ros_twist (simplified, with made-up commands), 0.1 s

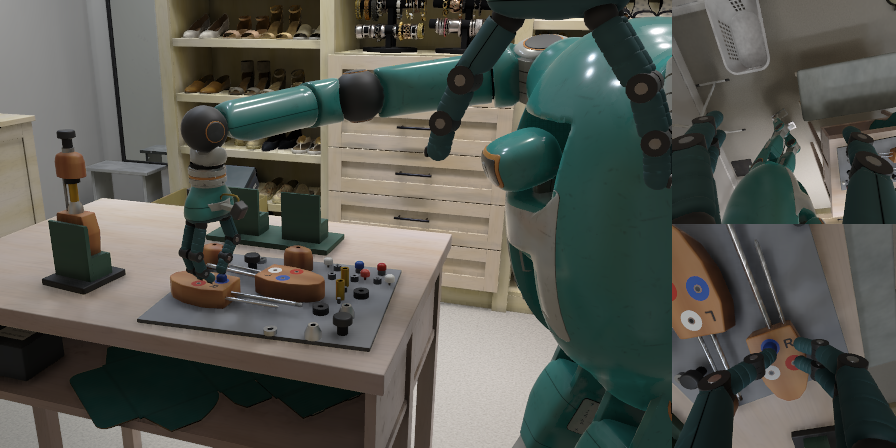R 604 -135 71, 0 -1 -100, 65 76 -1, 18, tips 0 -17 145, 12 19 147, -12 19 147. L 298 437 382, -1 0 -100, 82 -58 -1, 126, tips 0 75 145, 12 -74 147, -12 -74 147. Base. Camera 467 852 466, -7 -95 -31, -100 7 0

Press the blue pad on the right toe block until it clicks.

right_twist: {linear: {x: 0.000, y: 0.000, z: 0.000}, angular: {x: 0.00, y: 0.00, z: 0.00}}
right_gripper: {position: 0.030}
right_thumb: {thumb_x: 0.000, thumb_y: -0.016, thumb_z: -0.001}
right_index: {index_x: 0.000, index_y: 0.000, index_z: 0.000}
right_middle: {middle_x: 0.000, middle_y: 0.000, middle_z: 0.000}
left_twist: {linear: {x: 0.000, y: 0.000, z: 0.000}, angular: {x: 0.00, y: 0.00, z: 0.00}}
left_gripper: {position: 0.126}
left_thumb: {thumb_x: 0.000, thumb_y: 0.000, thumb_z: 0.000}
left_index: {index_x: 0.000, index_y: 0.000, index_z: 0.000}
left_middle: {middle_x: 0.000, middle_y: 0.000, middle_z: 0.000}
cmd_vel: {linear: {x: 0.000, y: 0.000}, angular: {z: 0.00}}
